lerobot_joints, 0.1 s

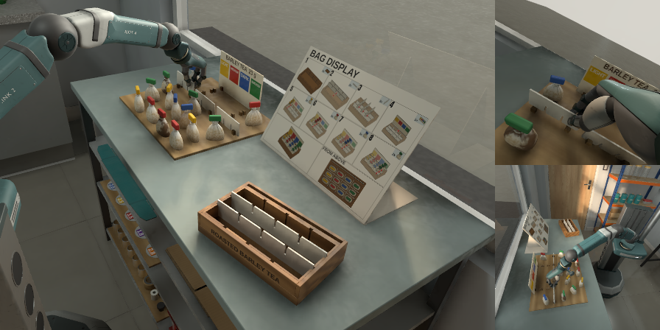R joints 50 56 53 31 29, 587 -578 62, 29 11 -95, 30 -95 -1, 0, tips 15 40 125, 21 54 126, 4 54 126. Torso joints 473. Base. Camera -715 -375 642, 78 -25 -57, -27 -96 5
{"j1.pos": 49.8, "j2.pos": 55.7, "j3.pos": 53.2, "j4.pos": 31.3, "j5.pos": 28.6, "grip.pos": 0, "thumb_x.pos": 14.9, "thumb_y.pos": 39.9, "thumb_z.pos": 124.6, "index_x.pos": 20.9, "index_y.pos": 53.7, "index_z.pos": 125.8, "middle_x.pos": 3.9, "middle_y.pos": 54.0, "middle_z.pos": 125.5, "t1.pos": 473.3, "forward.pos": 0.0, "left.pos": 0.0, "turn_left.pos": 0.0}

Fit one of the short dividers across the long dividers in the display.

{"j1.pos": 50.0, "j2.pos": 53.9, "j3.pos": 51.4, "j4.pos": 34.9, "j5.pos": 28.5, "grip.pos": 0, "thumb_x.pos": 15.9, "thumb_y.pos": 47.9, "thumb_z.pos": 121.6, "index_x.pos": 20.4, "index_y.pos": 48.3, "index_z.pos": 123.6, "middle_x.pos": 4.1, "middle_y.pos": 51.4, "middle_z.pos": 124.5, "t1.pos": 473.3, "forward.pos": 0.2, "left.pos": 0.0, "turn_left.pos": 0.0}
